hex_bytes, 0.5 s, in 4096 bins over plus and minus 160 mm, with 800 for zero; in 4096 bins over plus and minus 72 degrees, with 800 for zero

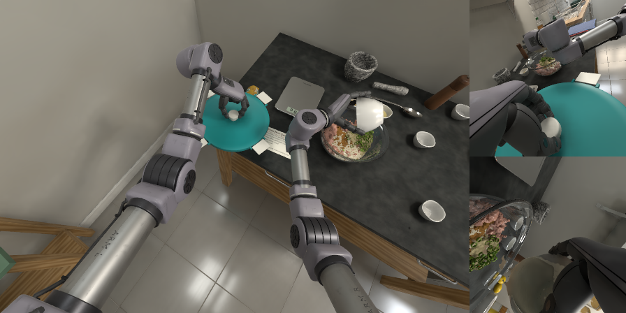R 415 556 391, 96 16 -22, 22 0 98, 96, tips 16 -13 122, 27 117 119, 5 113 124, -16 105 122, -39 98 105. L -4 588 424, 2 98 -17, -99 0 -14, 29, tips 16 -24 124, 22 -67 125, 5 -68 125, -12 -43 56, -28 -40 50. Base. Head 7 66. Camera 758, 0 91 41, 100 0 0

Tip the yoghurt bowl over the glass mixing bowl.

8138057DA8007A9802001800800800800800800800800800800800800800800800800800800800800800DA9800800800800800800800800800800800800800800800800800800800800
